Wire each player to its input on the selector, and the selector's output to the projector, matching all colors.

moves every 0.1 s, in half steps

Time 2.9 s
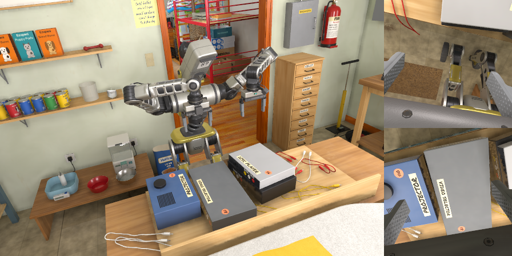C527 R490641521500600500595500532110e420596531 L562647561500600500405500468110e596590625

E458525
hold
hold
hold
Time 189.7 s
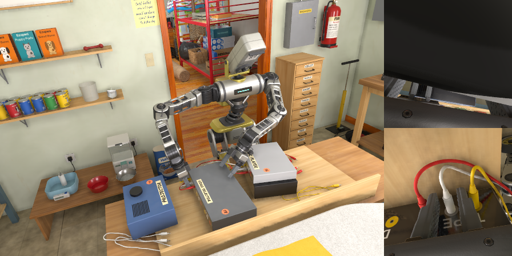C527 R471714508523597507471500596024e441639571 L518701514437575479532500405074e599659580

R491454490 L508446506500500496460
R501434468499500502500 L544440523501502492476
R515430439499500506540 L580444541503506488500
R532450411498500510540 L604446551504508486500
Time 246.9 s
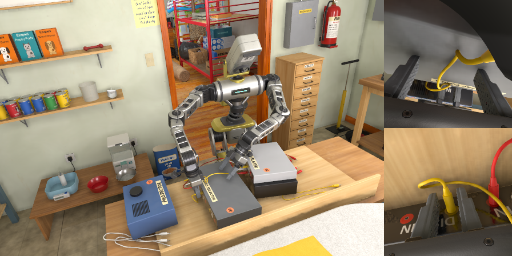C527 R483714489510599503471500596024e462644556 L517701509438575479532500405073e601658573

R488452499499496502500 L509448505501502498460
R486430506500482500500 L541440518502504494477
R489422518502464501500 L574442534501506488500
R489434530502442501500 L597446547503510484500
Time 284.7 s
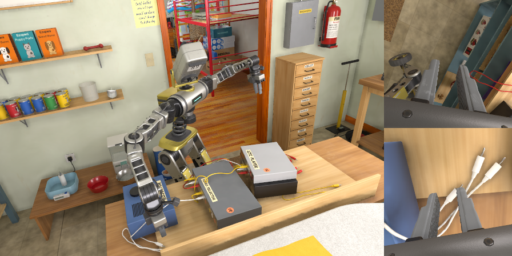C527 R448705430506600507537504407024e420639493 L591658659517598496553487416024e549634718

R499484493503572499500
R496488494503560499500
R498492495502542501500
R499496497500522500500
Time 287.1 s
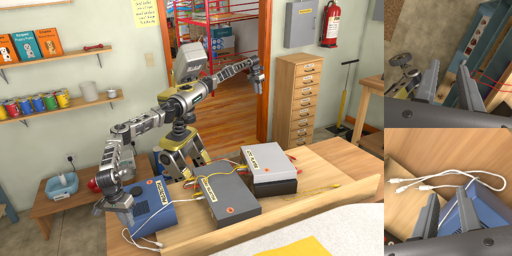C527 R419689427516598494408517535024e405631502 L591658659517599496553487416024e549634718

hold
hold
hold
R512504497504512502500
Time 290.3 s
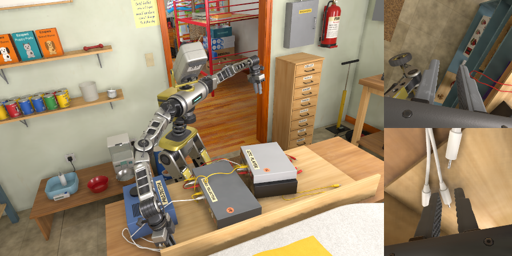C527 R458719422526597499506500600019e430647491 L591658659517599496553487416024e549634718

R502516501
hold
hold
R500502500
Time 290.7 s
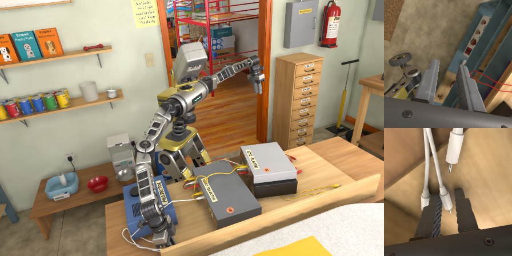C527 R458721422526597498506500600019e431648491 L591658659517598496553487416024e549634718

hold
hold
R501502498
R502502496500498500481
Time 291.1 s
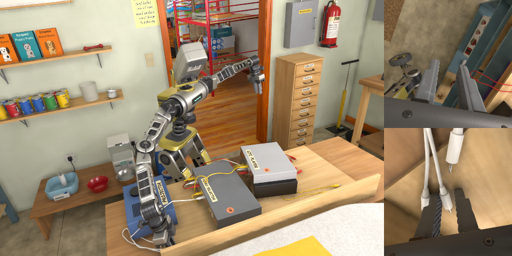C527 R458721422526597498506500600019e431648491 L591658659517598496553487416024e549634718

hold
hold
hold
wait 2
R500476500
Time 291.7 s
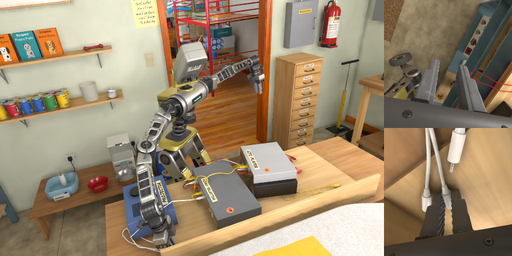C527 R458721421525597499506500600010e432648491 L591658659517598496553487416024e549634718

R503448504
R505424518500496500500
R511418534501490498500
R522430561501480498500
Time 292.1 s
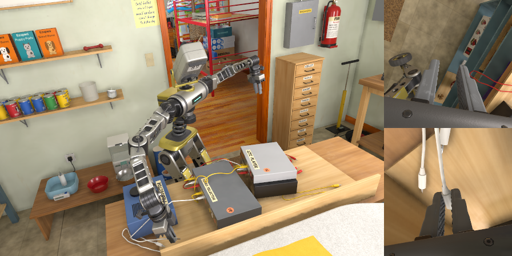C527 R460707425526597499502500600010e423641493 L591658659517599496553487416024e549634718

R534450583500472500500
R546476580500474500500
R553498565503480499500
R559514553503484499500
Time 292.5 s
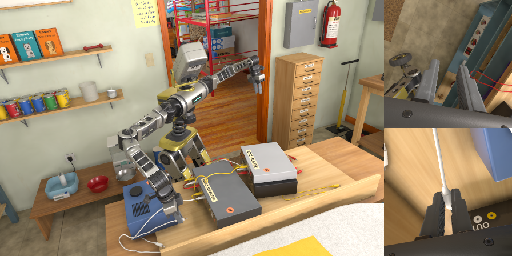C527 R468701440525597503485500599010e413635497 L591658659517599496553487416024e549634718

R560520546501486498500
R560522546500488500500
R559522544500488500500
R554520539501488498500
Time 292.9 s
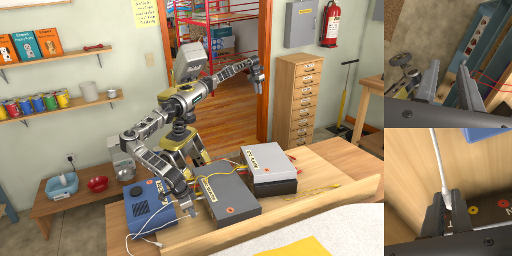C527 R481705450525597506476500597010e416637495 L591658659517598496553487416024e549634718

R544516532501490498500
R525510521
hold
hold
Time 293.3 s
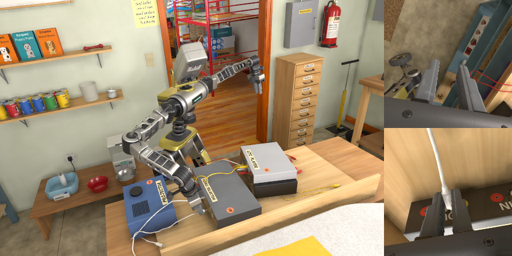C527 R487707455525596507471500596010e418638494 L591658659517599496553487416024e549634718

hold
hold
R503500499
R504500500 L501500498 B500500498
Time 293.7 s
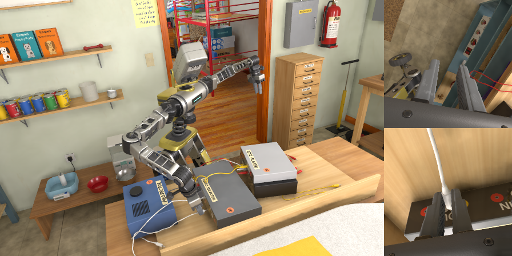C527 R487707455525596508471500596010e418638494 L591658659517598496553487416024e549634718

R506500501499498502500 L502500496 B500500495
R508500502 L502500492502502501500 B500500492
R511500501500498500500 L503500488 B500500490
R515500500 L505500489500502500500 B500500488
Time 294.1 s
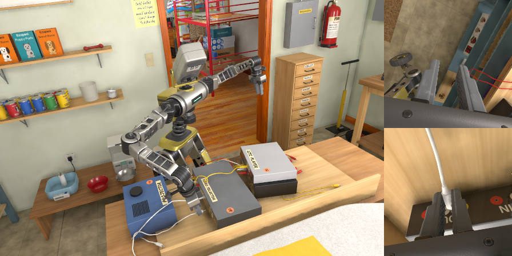C527 R485707454525597507472500596010e417639495 L593658654516599496550488414024e553634715

R521500503500496500500 L504500491 B500500485
R527500503500494500500 L502500490500502500500 B500500483
R532500503500494500500 L502500490500504500500 B500500481
R535500504500494500500e524506488 L501500492 B500500480
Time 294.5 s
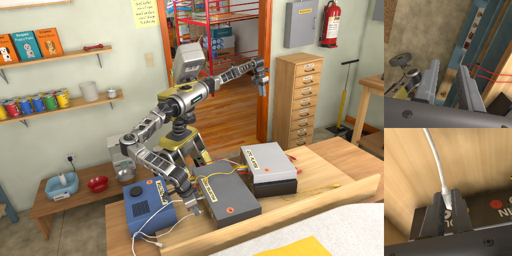C527 R483707454525597507474500597010e414641496 L595658645516599494544488411024e559634709

R539498505500494500500e529504488 L502500494 B500500479
R543498505500492500500 L502500494 B500500478
R545502505500492500500 L502500494500502500500 B500500477
R547502505500492500500 L499500496 B500500476
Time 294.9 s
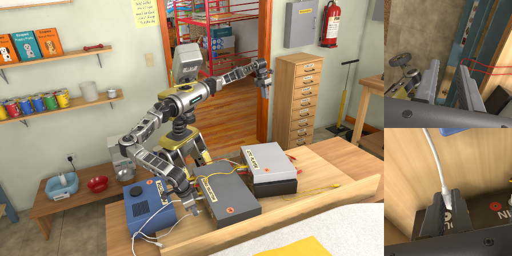C527 R481707454525597507475500597010e413643496 L597658636515599493537488408024e566634702

R549500505500492500500 L499500497 B500500476
R550498507500490500500 B500500476
R552500506500490500500 B500500477
R552500505500492500500 B500500477
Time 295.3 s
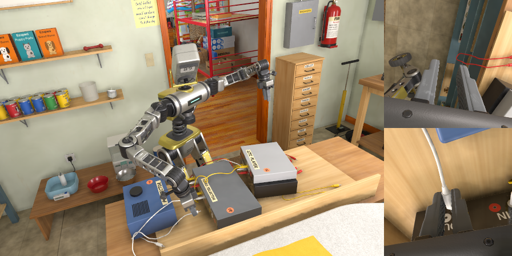C527 R480707454525597507475500597010e412645497 L598658626515599492530488405024e572634694

R550500504500492500500 L500500502 B500500478
R548500505500492500500 B500500480
R548500506500492500500 L501500504500498500500 B500500481
R546498505498492500500 L501500506 B500500483
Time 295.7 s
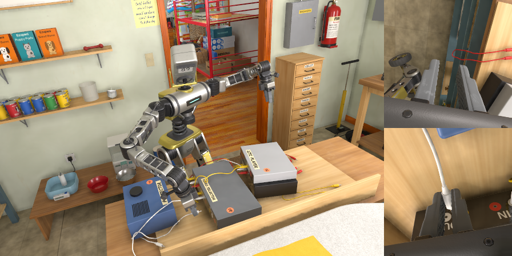C527 R481707454524597507475500597010e413647498 L599658619515599491525488404024e577634688

R542500503498492500500 L501500508 B500500485
R538500504500492500500 L499500508500498500500 B500500487
R534500505500494498500 L499500508 B500500489
R530500502500496498500 L501500510500498500500 B500500492
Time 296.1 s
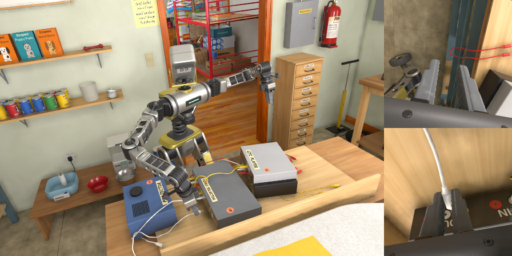C527 R483707454525597507474500597010e415648499 L598658616514599491523488403024e578634685

R524500501500496500500 L500500512500498500500 B500500495
R520500503 L501500510500498500500 B500500497
R516500502500498500500 L501500510500498500500
R512500502500498500500 L499500510
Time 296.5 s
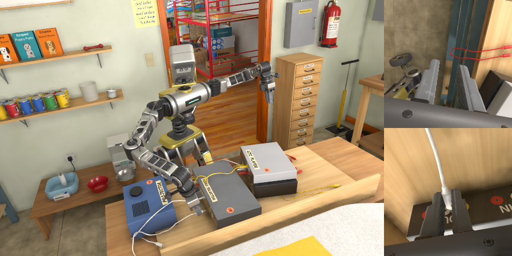C527 R485707454525597507473500596010e418649498 L599658617514599491523488404024e578634686

R508500501500498500500 L499500508500498500500
R504500500
hold
hold
R502500500 L488506480500496504500
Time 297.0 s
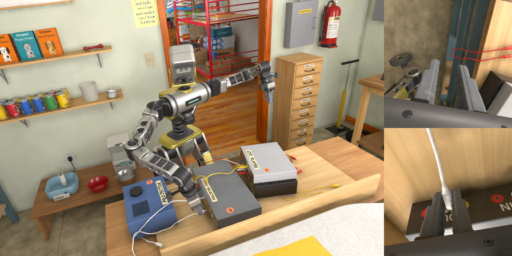C527 R486707455525597507472500596010e419649498 L598658618515599491524488404024e577634687

L477512457499490508500
R502500500 L461520427499484512500
R502500500500498500500 L450524403496478516500
L443528390496474518500
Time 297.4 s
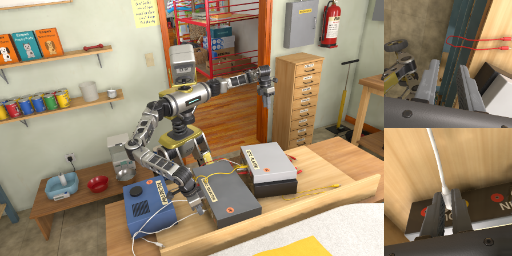C527 R487707455525597507471500596010e419649498 L591662603507599491536489407024e584636674

L442528388494474519500
L440528386492474519500
L440526386492474519500e518512405
L440524384492474519500
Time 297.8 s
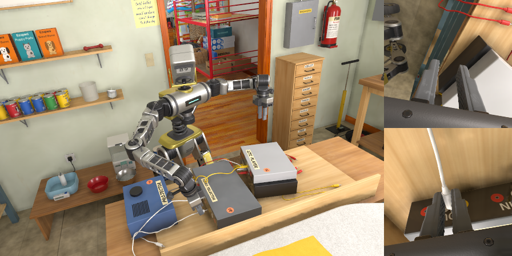C527 R487707455525597507471500596010e419649498 L580667582497599488552491415024e590639653

L440522384490474517500
L440522384488474517500
L442524384488474517500
L442524382486474516500
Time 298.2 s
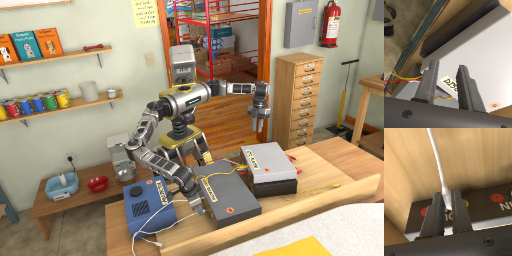C527 R487707455525597507471500596010e419649498 L565673554486597479570494429024e590643632

L442522382486474514500
L444522382484474514500
L444522382484474514500
L447522380484474514500
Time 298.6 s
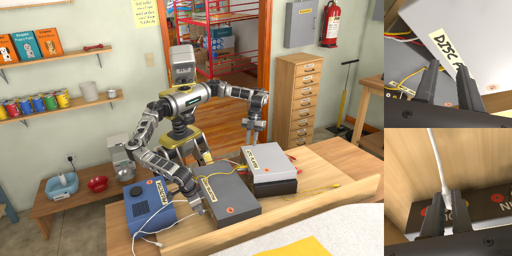C527 R487707455525597507471500596010e419649498 L553678529481592466583496444024e584648614

L447522380482476512540
L446526382483476510540
L448528383481474510540
L450530383481474510528
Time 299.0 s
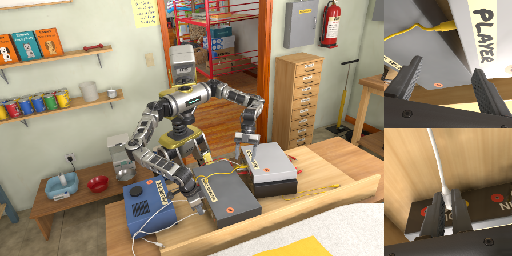C527 R487707455525597507471500596010e419649498 L541684504480586453592499460069e573652598

L450534383481476508500
L452534385481476508500
L457536394481478506500
L471544426486484502500
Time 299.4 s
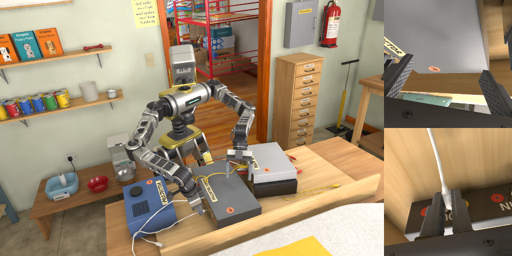C527 R487707455525597507471500596010e419649498 L530691480484578439597501476088e556655583

L485552458492490501500
L498550482
L503542494
L504532499
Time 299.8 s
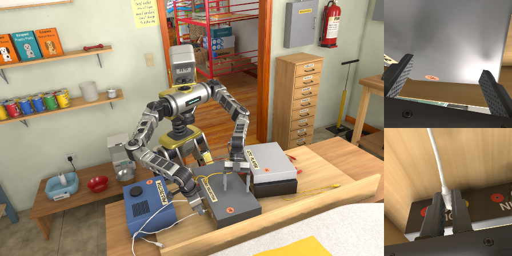C527 R487707455525597507471500596010e419649498 L527701475487576436598500480088e549659581

L502524500498500500500
L502524500
hold
hold
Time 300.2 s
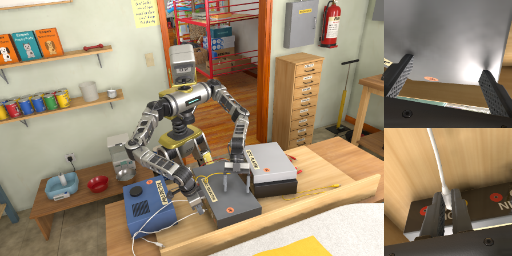C527 R487707455525597507471500596010e419649498 L527701475487574434598500480088e549659581

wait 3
R500504496
R501504494
hold
hold
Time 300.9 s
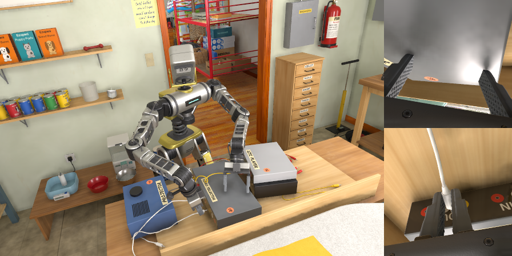C527 R487707455525597507471500596010e419649498 L527701475487574434598500480088e549660581

hold
R508514487
R513526477
R514532482
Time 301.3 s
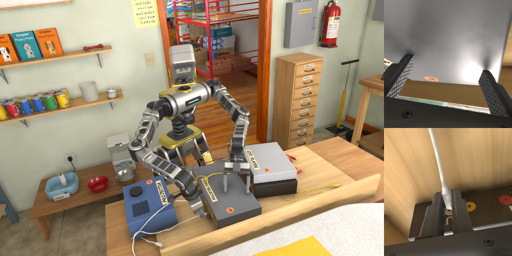C527 R488710453525597507471500596010e422650498 L527701475487574434598500480088e549660581

R513528490
R513518496
R514508500
R516504502
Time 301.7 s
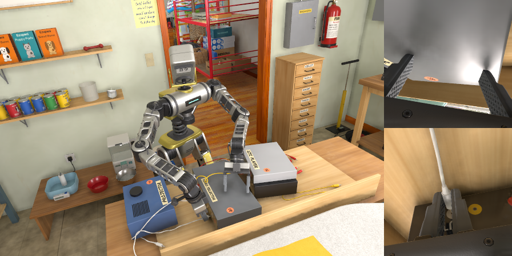C527 R491713452525597507471500596010e426652497 L527701475487574434598500480088e549660581

R514502502
R508502499
hold
hold
R514502502
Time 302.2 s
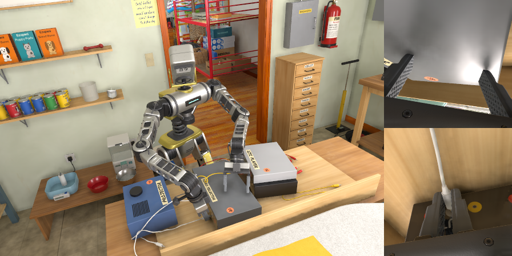C527 R492713452524597507471500596010e427652497 L527701475487574434598500480088e549660581

R522502505 L500526500
R530502506 L498528500
R532502506 L494528499
R537502509 L490532501
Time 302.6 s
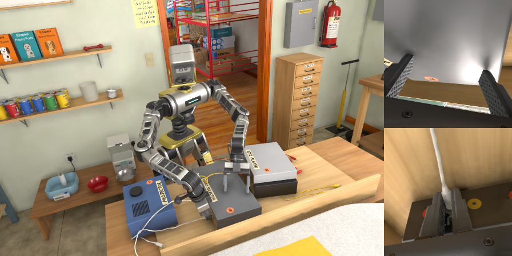C527 R494713453523597507472500596010e429652497 L527701475487574434598500480088e549660581

R543502509 L486534500
R537502509
L486534500
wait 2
R528502505 L488534500
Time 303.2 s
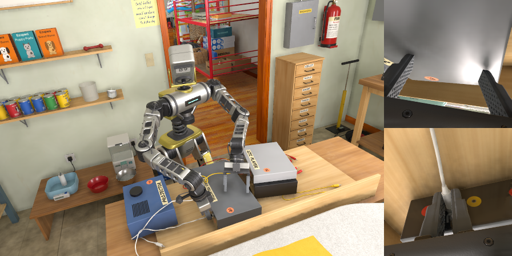C527 R495713453522597507472500596010e430652497 L527701475487574434598500480087e549660581

R518502502 L492536503
R508504499 L498536504
R501502496501500494500 L503536506
R499502496 L505536507
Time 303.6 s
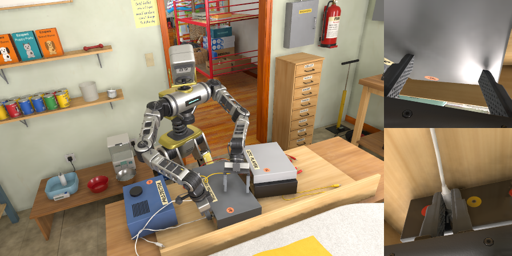C527 R495713453524597507471500596010e429652497 L527701475487573433598500480087e550660582

hold
hold
R499502496502500500514 L503516504
R497498496 L502496502508500499460
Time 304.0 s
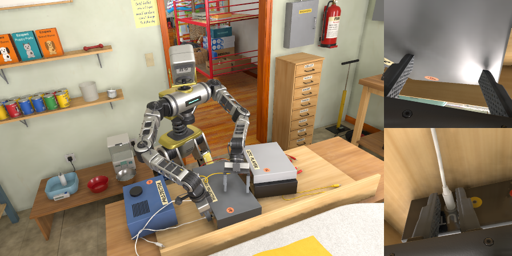C527 R494713453524597508471500596024e429652497 L527701475487574434598500480088e550660582

R492478497500500500500 L502472502506500499460
R484452496498496500500 L505446511504502499460
R468430494496478503500 L522442547508510497472
R455420492493458509500 L540450582515518496500
